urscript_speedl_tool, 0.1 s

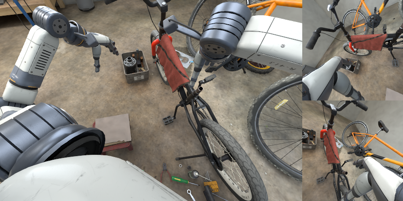R 157 315 303, 0 100 0, 51 0 86, 96, tips 15 -12 123, 21 106 124, 4 106 125, -13 107 122, -28 104 102. L -183 370 420, 0 100 0, -51 0 -86, 96, tips 15 12 123, 21 -106 124, 4 -106 125, -13 -107 122, -28 -104 102. Camera 983, 0 85 52, 100 0 0

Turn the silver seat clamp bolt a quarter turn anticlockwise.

speedl(in_tool([0.000, 0.000, 0.000, 0.00, 0.00, 0.00]), a=5) # right
rq_move(0) # right
set_thumb([0.000, 0.000, 0.000]) # right
set_index([0.000, 0.000, 0.000]) # right
set_middle([0.000, 0.000, 0.000]) # right
set_ring([0.000, 0.000, 0.000]) # right
set_little([0.000, 0.000, 0.000]) # right
speedl(in_tool([0.000, 0.000, 0.000, 0.00, 0.00, 0.00]), a=5) # left
rq_move(0) # left
set_thumb([0.000, 0.000, 0.000]) # left
set_index([0.000, 0.000, 0.000]) # left
set_middle([0.000, 0.020, 0.000]) # left
set_ring([0.000, 0.000, 0.000]) # left
set_little([0.000, 0.000, 0.000]) # left
